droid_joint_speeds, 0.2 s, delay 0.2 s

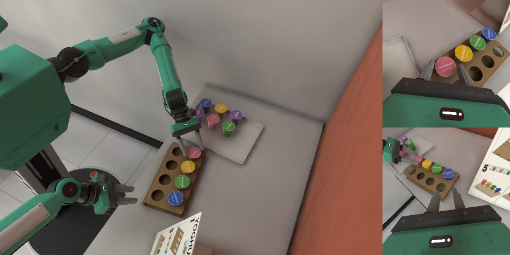R joints 98 33 -106 126 -136 42 62, 517 41 155, 44 63 -64, 82 -58 0, 32. L joints 41 82 -60 123 -119 30 19, 547 345 67, 64 -39 -66, -51 -86 0, 60. Torso joints 575. Base. Camera 912 -195 982, -37 53 -77, 83 56 -1

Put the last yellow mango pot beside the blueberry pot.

[0.00, 0.00, 0.00, -0.01, 0.01, -0.01, 0.00, 0.71, 0.05, 0.12, 0.12, 0.15, -0.22, 0.19, 0.52, 0.44, -0.001, 0.000, 0.000, 0.00]
